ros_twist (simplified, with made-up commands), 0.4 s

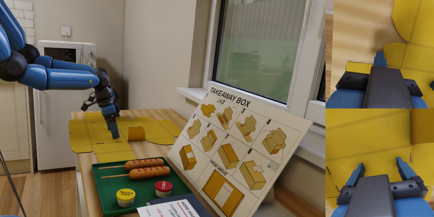R 582 -47 18, 26 0 -97, 0 -100 0, 93. L 645 196 17, 39 1 -92, 0 -100 -1, 0. Base. Camera 372 -1097 417, 37 89 -26, 93 -36 7

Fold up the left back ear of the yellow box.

right_twist: {linear: {x: 0.000, y: 0.000, z: 0.000}, angular: {x: 0.00, y: 0.00, z: 0.00}}
right_gripper: {position: 0.093}
left_twist: {linear: {x: 0.000, y: -0.008, z: 0.047}, angular: {x: 0.00, y: 0.00, z: 0.00}}
left_gripper: {position: 0.000}
cmd_vel: {linear: {x: 0.000, y: 0.000}, angular: {z: 0.000}}
